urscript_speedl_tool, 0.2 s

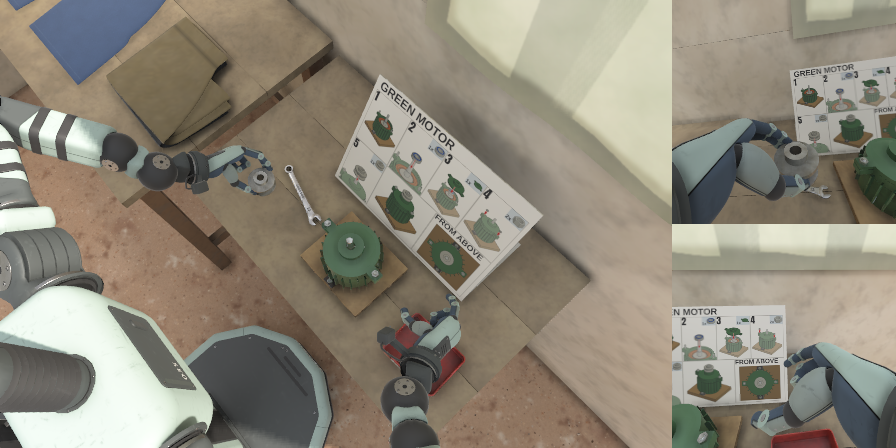R 90 903 171, -22 67 71, 96 0 29, 48, tips 12 -2 103, 12 81 104, 6 36 62, -8 34 55. L -229 925 438, 61 75 -26, -45 5 -89, 39, tips 12 -11 104, 21 -65 105, 10 -59 105, -8 -36 46. Base. Camera 1136, -7 94 34, 100 8 0

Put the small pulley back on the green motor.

speedl(in_tool([-0.001, 0.000, -0.001, 0.00, 0.00, 0.00]), a=5) # right
rq_move(104) # right
set_thumb([0.000, 0.000, 0.000]) # right
set_index([0.000, 0.000, 0.000]) # right
set_middle([0.000, 0.000, 0.000]) # right
set_ring([0.000, 0.000, 0.000]) # right
speedl(in_tool([0.166, 0.023, 0.142, -0.17, 0.01, 0.24]), a=5) # left
rq_move(180) # left
set_thumb([0.008, 0.000, 0.000]) # left
set_index([0.000, 0.000, 0.000]) # left
set_middle([0.000, 0.000, 0.000]) # left
set_ring([0.000, 0.000, 0.000]) # left
set_base([0.000, 0.000, 0.00])
